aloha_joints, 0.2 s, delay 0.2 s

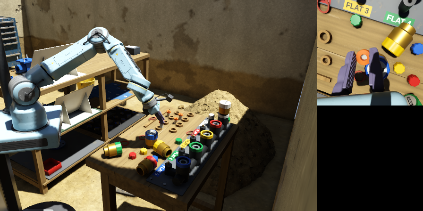R joints -19 59 -64 103 -68 -54 -60, 638 -212 137, 51 -15 -85, -30 -95 0, 22. Torso joints 583. Base. Camera 341 -1201 674, 25 88 -41, 97 -26 3
[-0.326, 1.026, -1.117, 1.805, -1.194, -0.943, -1.049, 0.30, 0.583, 0.000, 0.000, 0.000]

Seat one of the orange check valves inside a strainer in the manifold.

[-0.110, 1.089, -1.100, 1.516, -1.293, -1.021, -0.874, 0.28, 0.584, 0.000, 0.000, 0.000]
